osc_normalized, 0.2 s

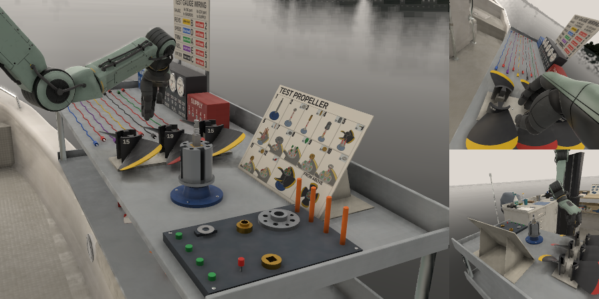R 536 415 1064, -12 -2 -99, 12 99 -4, 22, tips 20 35 147, 30 76 150, 8 76 149, -13 48 79. Base. Camera 424 -1087 1466, 22 92 -33, 97 -23 1

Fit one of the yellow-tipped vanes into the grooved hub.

[-0.094, 0.216, -0.056, -0.004, 0.027, 0.103, 0.76, 0.002, 0.038, -0.011, -0.002, -0.020, -0.008, -0.002, -0.020, -0.007, 0.000, 0.003, -0.006, 0.000, 0.000, 0.000]
